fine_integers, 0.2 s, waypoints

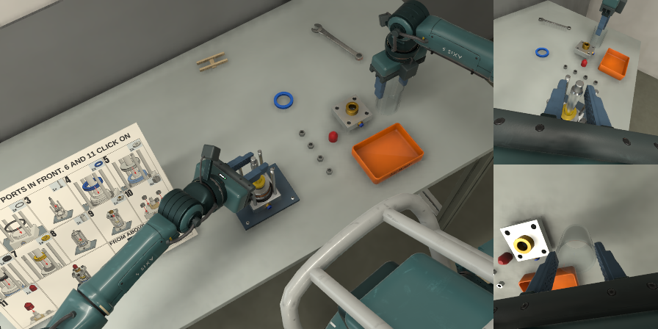R 545 -392 78, 1 1 -100, 1 -100 -1, 56. L 492 -13 156, 31 -82 -48, -94 -35 0, 28. Base. Camera 43 138 1019, 46 -14 -88, -47 -88 -11
54503,-39223,7786,-31350,-130,-164,5631,49196,-1278,15570,18834,-13079,11255,2830,0,0,0

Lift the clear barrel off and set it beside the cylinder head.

54505,-39225,7687,-31338,-118,-152,7131,49209,-1266,15574,18837,-13080,11255,155,0,5,1
